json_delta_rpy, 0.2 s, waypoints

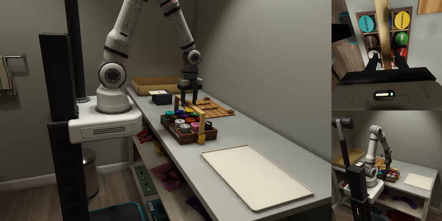R 414 -47 150, 1 -1 -100, 100 1 0, 50. Base. Camera -72 -955 497, 35 87 -36, 93 -36 4

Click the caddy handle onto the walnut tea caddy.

{"arm": {"position": {"x": -6.2, "y": 0.6, "z": 38.8}, "rotation": {"roll": 0.2, "pitch": 0.2, "yaw": 0.0}}, "base": {"forward": -0.2, "left": 0.0, "turn_left": 0.0}}
